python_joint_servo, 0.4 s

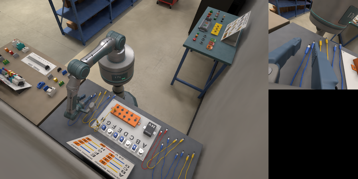R joints 45 78 76 -9 91 -8, 275 -304 66, -74 52 -42, 56 83 5, 38. Torso joints 400. Base. Camera 1019 -147 1254, -52 18 -84, 25 97 5
arm.servo_j([0.792, 1.362, 1.321, -0.160, 1.587, -0.134])
arm.gripper.move(0.038)
torso.move(0.400)
base.move(0.000, 0.000, 0.000)

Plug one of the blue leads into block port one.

arm.servo_j([0.802, 1.377, 1.319, -0.153, 1.589, -0.092])
arm.gripper.move(0.021)
